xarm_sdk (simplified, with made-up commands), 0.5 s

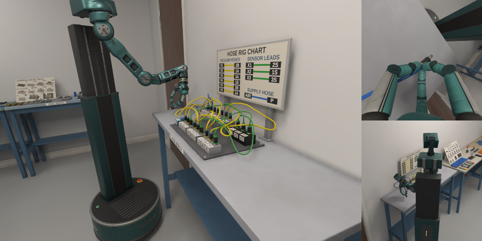R 306 311 953, -31 -30 -90, -93 27 23, 5, tips 0 -11 151, 8 5 149, -10 6 152. Base. Camera 1156 -603 1230, -63 71 -30, 76 65 -6
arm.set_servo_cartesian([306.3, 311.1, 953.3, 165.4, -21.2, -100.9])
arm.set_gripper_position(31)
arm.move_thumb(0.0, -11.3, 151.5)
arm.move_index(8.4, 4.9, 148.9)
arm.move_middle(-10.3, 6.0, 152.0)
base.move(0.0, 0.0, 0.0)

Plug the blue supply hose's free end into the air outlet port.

arm.set_servo_cartesian([320.6, 299.2, 996.1, 178.4, -9.4, -96.5])
arm.set_gripper_position(0)
arm.move_thumb(0.0, -8.4, 149.4)
arm.move_index(7.9, 4.8, 148.7)
arm.move_middle(-4.6, 2.1, 148.0)
